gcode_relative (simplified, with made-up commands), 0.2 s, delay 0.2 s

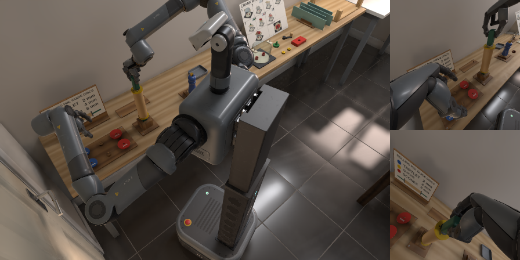R 520 -55 1137, 0 1 -100, 96 -29 0, 21, tips 16 25 123, 25 61 125, 6 63 124, -13 40 61. L 518 245 1098, -30 -31 -90, -81 58 7, 46, tips 17 -3 123, 27 -89 125, 6 -44 75, -13 -40 66. Base. Camera -250 593 1974, 35 -51 -78, -84 -54 -2

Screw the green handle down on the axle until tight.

T1 G91 G1 X-0.9 Y-0.8 Z-0.9 A0.0 B0.1 C-22.2 S5.7
T1 M100 (ring) 0.0 1.0 -1.9
T2 G91 G1 X0.0 Y0.0 Z0.0 A0.0 B0.0 C0.0 S46.7
